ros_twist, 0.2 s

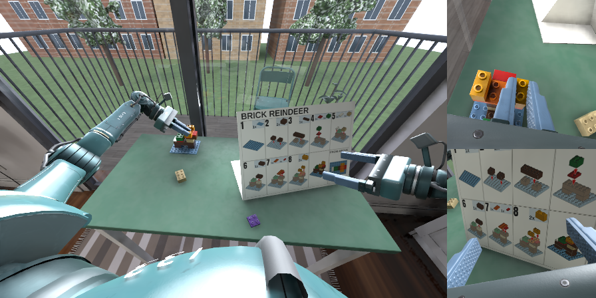R 464 -205 175, 51 75 -42, 82 -57 0, 110. L 573 319 112, 15 -77 -61, -98 -19 0, 14. Base. Camera 109 23 483, 72 21 -67, 28 -96 0

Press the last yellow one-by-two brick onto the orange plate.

right_twist: {linear: {x: 0.000, y: 0.000, z: 0.000}, angular: {x: 0.00, y: 0.00, z: 0.00}}
right_gripper: {position: 0.110}
left_twist: {linear: {x: 0.000, y: 0.000, z: 0.003}, angular: {x: 0.00, y: 0.00, z: 0.00}}
left_gripper: {position: 0.029}
cmd_vel: {linear: {x: 0.000, y: 0.000}, angular: {z: 0.00}}
